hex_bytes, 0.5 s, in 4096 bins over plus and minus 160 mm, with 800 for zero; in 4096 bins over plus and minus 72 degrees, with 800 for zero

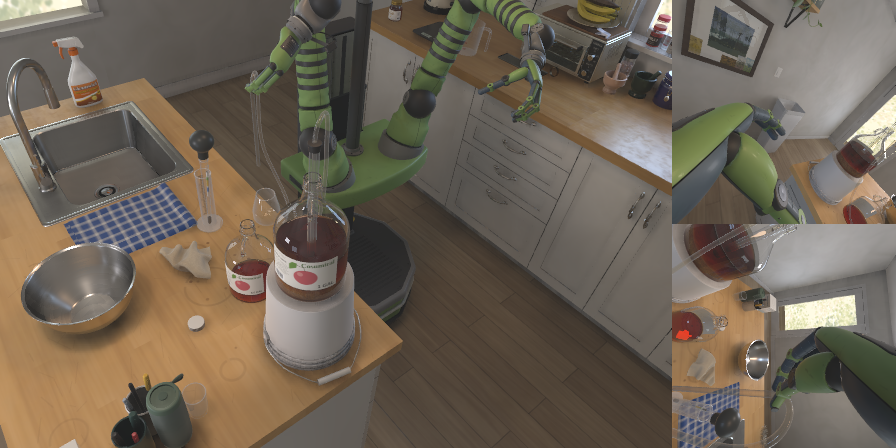R -166 621 1118, -68 72 12, -17 1 -99, 6, tips 15 29 146, 22 49 143, 6 50 145. L 459 684 1194, -77 50 -40, -44 3 90, 118, tips 15 27 141, 23 -110 144, 6 -110 144. Camera 1125, 3 69 72, 100 -5 0

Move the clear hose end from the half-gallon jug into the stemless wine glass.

8056938368437F383CFFF7FE7DB80780C80F8098008008008008037FD800800800000800800800800800800800800800
